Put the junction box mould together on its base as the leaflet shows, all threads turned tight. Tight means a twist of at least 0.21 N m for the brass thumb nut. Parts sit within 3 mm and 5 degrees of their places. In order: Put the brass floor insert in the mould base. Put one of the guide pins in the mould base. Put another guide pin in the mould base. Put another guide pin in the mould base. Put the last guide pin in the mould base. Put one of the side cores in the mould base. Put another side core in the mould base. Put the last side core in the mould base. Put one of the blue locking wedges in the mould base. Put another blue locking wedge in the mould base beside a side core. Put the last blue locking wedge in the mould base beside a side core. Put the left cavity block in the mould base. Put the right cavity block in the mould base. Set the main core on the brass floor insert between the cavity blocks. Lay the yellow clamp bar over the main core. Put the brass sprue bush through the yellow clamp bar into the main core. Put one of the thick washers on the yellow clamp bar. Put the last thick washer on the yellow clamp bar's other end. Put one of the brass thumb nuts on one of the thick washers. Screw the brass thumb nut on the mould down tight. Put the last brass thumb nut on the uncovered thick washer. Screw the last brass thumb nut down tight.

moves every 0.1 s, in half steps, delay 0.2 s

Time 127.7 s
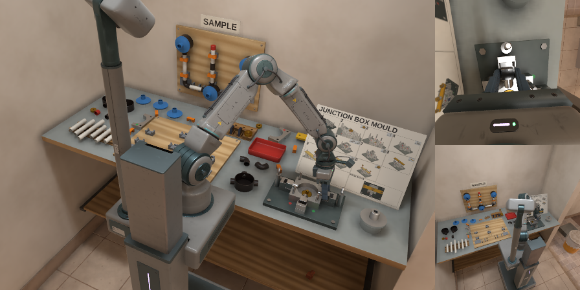C536 R615743512516597482457490410033e540628536

R475422532502488501500
R452442563504476502500
R431472590503468504497
R419494604503462506500
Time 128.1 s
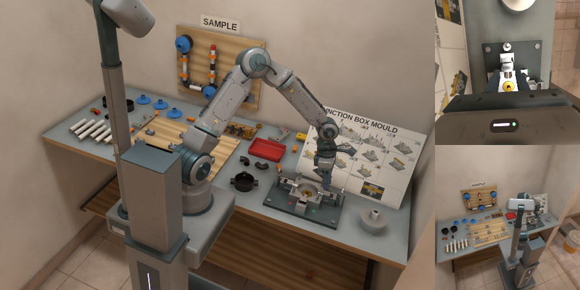C536 R612729516517597484462491408033e530619534

R416506605503460506500
R415508607503460506500
R415508607502462505500
R414508609502462505500
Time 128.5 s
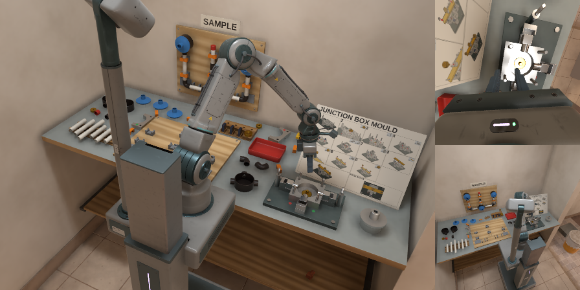C536 R596728537517598491488493401030e518613535

R414508609503460508497
R415508607503460508500
R415508607501460507500
R415508607501460507500
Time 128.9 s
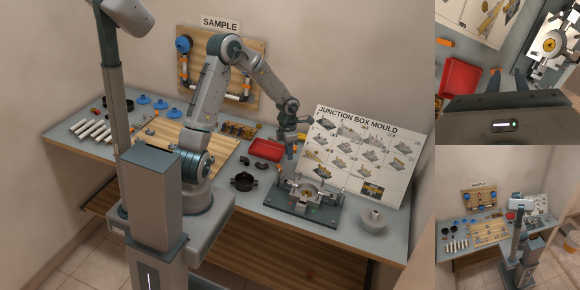C536 R579729559515599496515494401027e510612537

R414508606501460507500
R415508604501462507500
R414508606499460506500e469518534
R415506607499460506497e472522537
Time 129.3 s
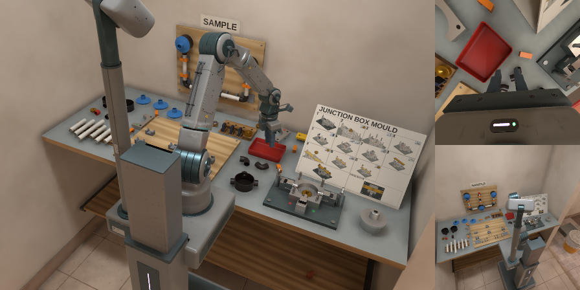C536 R562731581511599500542495409027e504614542

R414508606499460506500
R415508604499462506500
R415508604499462506500
R415508604499460506500
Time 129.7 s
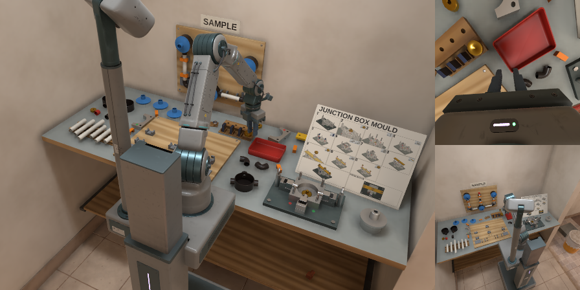C536 R546732602507600501565497424024e499619550

R417508599497462505500
R424508591497464505497
R435506579497470505500
R454504559498478504500
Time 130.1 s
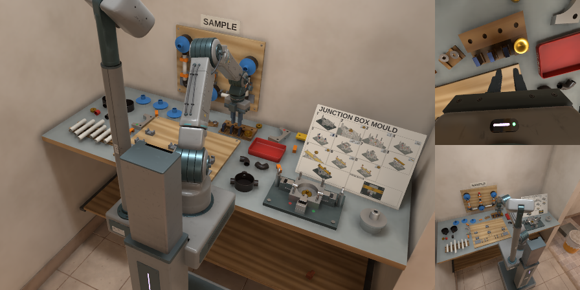C536 R529734623503600501583498444024e496627559

R471502539499486502500
R486500518
R495500504502498501500
hold
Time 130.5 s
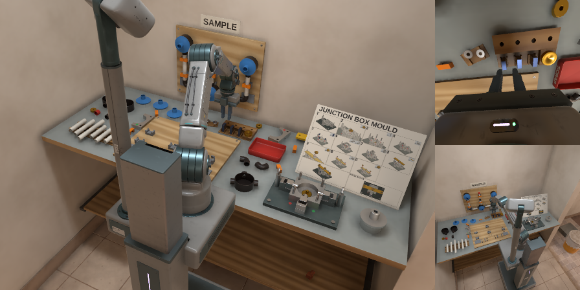C536 R521734634501600499590499457021e495632563

hold
hold
R500514500
R500528500
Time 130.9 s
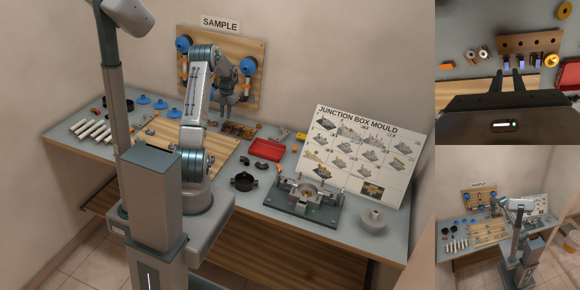C536 R520734634500600500590500457021e495632563

R500546500500498500500
R500552500
R499550497
R501536498
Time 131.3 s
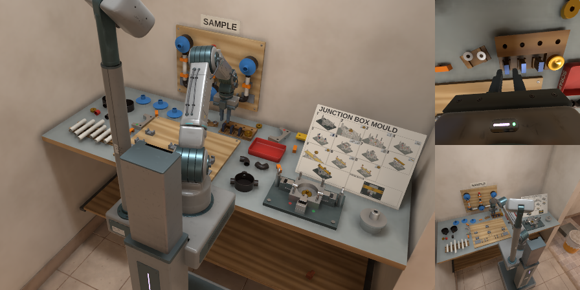C536 R520741634500600500591500458021e495634565

R501520498
hold
hold
R500498500500500500479
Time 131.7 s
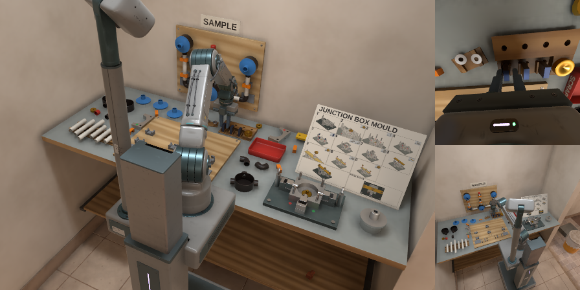C536 R520747634500600500591500458021e496638567

hold
R500500500
hold
hold
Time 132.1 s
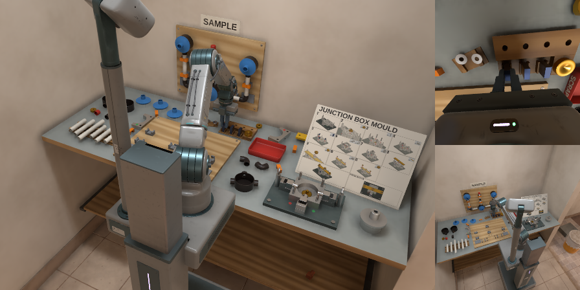C536 R520747634500600500591500458011e496638567

hold
R500480500
R501458498
R505428496500504500500
R509412487500512500500
R522414462500534500500
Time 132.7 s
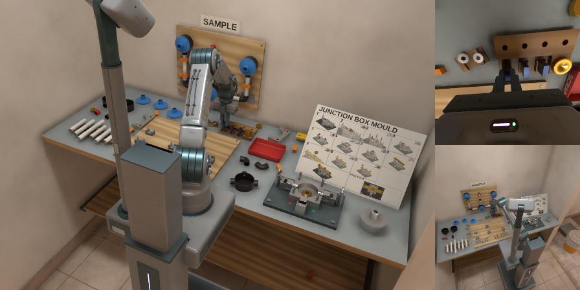C536 R520742634500600500591500458011e496634565

R536432435500556500500e487444451
R548458417500572500500
R552478412500578500500
R554488409498580499500
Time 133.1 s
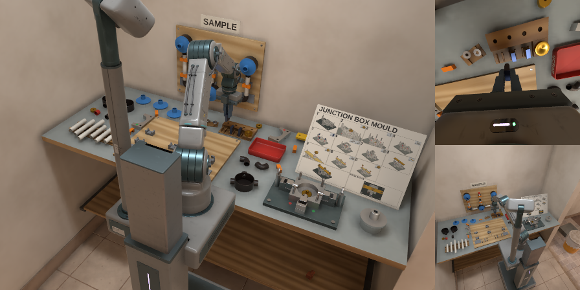C536 R524728627500600500580500440011e494625557

R555488407498580499500
R554486409500580500500
R554488409500580500500
R554488409500580500500
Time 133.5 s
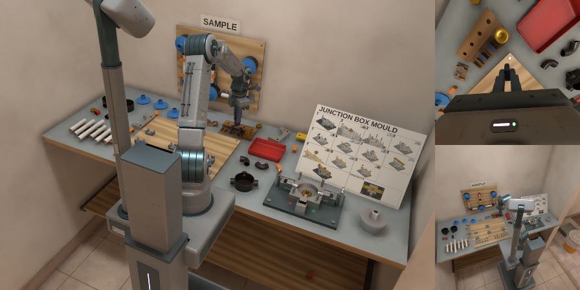C536 R534725609500600500536500407011e493617549

R554488409498580499500
R555486407498580499500
R555488407500580500500
R554488409501580498500
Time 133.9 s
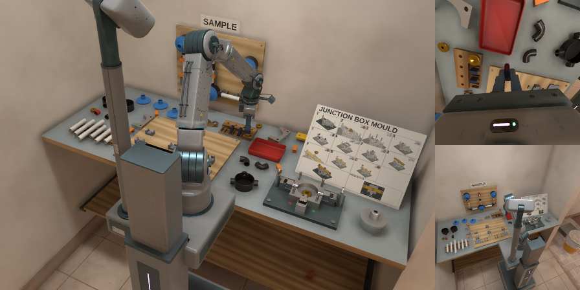C536 R546722588500600500474500403011e494611540

R554488409500580500500
R554488409498580499500
R554488409498580499500e506494492
R552488408498578499500e507496495
